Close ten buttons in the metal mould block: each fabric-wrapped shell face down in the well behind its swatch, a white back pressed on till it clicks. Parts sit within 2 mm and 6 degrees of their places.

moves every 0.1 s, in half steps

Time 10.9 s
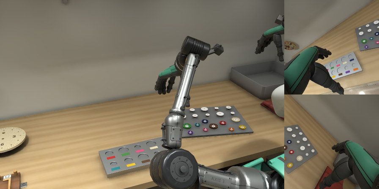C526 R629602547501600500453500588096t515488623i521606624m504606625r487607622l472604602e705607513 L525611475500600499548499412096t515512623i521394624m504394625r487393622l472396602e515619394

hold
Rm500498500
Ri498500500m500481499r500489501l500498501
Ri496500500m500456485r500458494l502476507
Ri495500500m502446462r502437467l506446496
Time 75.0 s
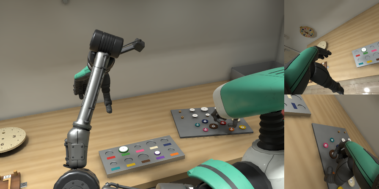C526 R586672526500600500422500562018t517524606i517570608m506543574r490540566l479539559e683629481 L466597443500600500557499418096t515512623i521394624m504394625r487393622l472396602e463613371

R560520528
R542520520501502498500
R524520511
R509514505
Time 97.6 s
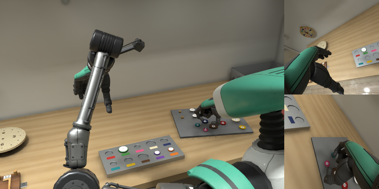C526 R569670528500600500423500564022t517521607i517573608m506543574r490540566l479539559e670630493 L466597443500600500557499418096t515512623i521394624m504394625r487393622l472396602e463613371

R582512562500504500500
R574516555500504500500
R558520545
R543522533501504498500
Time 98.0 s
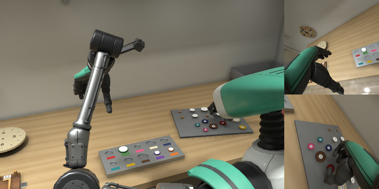C526 R584673540499600500425500566022t517521607i517573608m506543574r490540566l479539560e678630486 L466597443500600500557500418096t515512623i521394624m504394625r487393622l472396602e463613371

R525522520
R512518509500502500500
hold
hold
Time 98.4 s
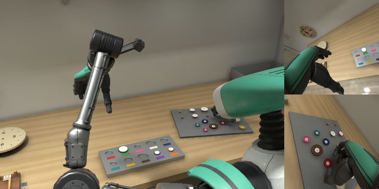C526 R588677543500600500426500567022t517521607i517573608m506543574r490540566l479539560e679630485 L466597443500600500557499418096t515512623i521394624m504394625r487393622l472396602e463613371

R500502500
R501510498
R501518498
R501520498
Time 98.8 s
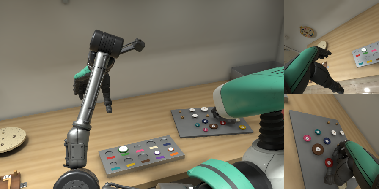C526 R588678543500600500426500567022t517521607i517573608m506543574r490540566l479539560e679630485 L466597443500600500557499418096t515512623i521394624m504394625r487393622l472396602e463613371

R501518498
R501514498
R500510500
hold
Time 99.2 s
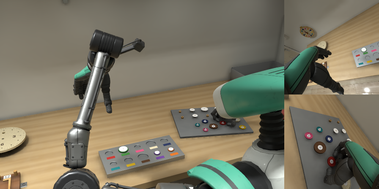C526 R588682543500600500426500567022t517521607i517572608m506543574r490540566l479539560e679630485 L466597443500600500557499418096t515512623i521394624m504394625r487393622l472396602e463613371

R500504500
Rt500503500i500497500
Rt500505500i500495500
hold
Ri500495500
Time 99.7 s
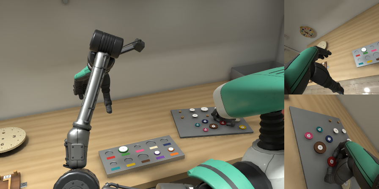C526 R588682543500600500426500567017t517524606i517568607m506543574r490540566l479539560e679630485 L466597443500600500557499418096t515512623i521394624m504394625r487393622l472396602e463613371

Rt500502500i500496500
Rt501502500i501496500
Rt500500499i500499500m500500499
Rt500501499m500500497r500500498l500500498
